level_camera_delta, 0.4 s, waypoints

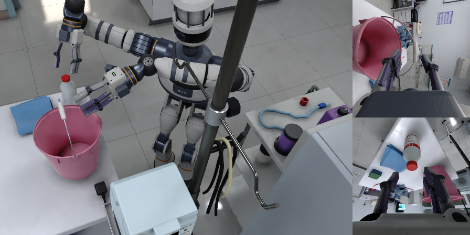R -342 873 903, -19 85 -49, 93 1 -36, 60. L -215 770 641, -81 25 -53, -24 -97 -8, 50. Camera 1966, 7 78 62, 100 -8 0

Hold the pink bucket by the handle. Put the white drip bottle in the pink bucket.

R500501500500500500500 L481497499498496508500
